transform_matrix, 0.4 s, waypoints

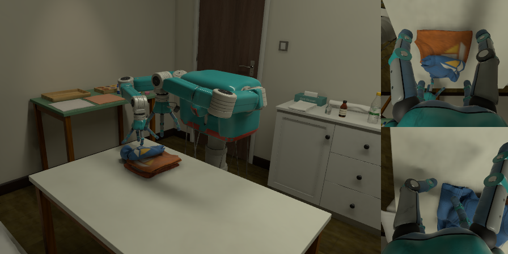R 391 -182 44, 0 -1 -100, 28 96 -1, 40, tips 0 -27 123, 96 0 109, 0 27 123, -90 0 114. L 435 82 204, 0 0 -100, 59 81 0, 126, tips 0 72 124, 73 0 123, 0 -73 123, -73 0 123. Base. Camera 1164 1118 655, -62 -71 -33, -76 64 3
right matrix: -0.960 0.279 0.000 0.391 0.279 0.960 -0.009 -0.182 -0.002 -0.009 -1.000 0.044; gripper: 0.040; thumb: 0.000 -0.027 0.123; index: 0.096 0.000 0.109; middle: 0.000 0.027 0.123; ring: -0.090 0.000 0.114
left matrix: -0.808 0.590 0.001 0.435 0.590 0.808 0.004 0.082 0.001 0.004 -1.000 0.204; gripper: 0.126; thumb: 0.000 0.072 0.124; index: 0.073 0.000 0.123; middle: 0.000 -0.073 0.123; ring: -0.073 0.000 0.123
base: 0.000 0.000 0.000

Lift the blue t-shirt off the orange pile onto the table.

right matrix: -0.960 0.278 0.000 0.392 0.278 0.960 -0.009 -0.176 -0.002 -0.009 -1.000 0.044; thumb: 0.000 -0.026 0.123; middle: 0.000 0.026 0.124; ring: -0.094 0.000 0.110
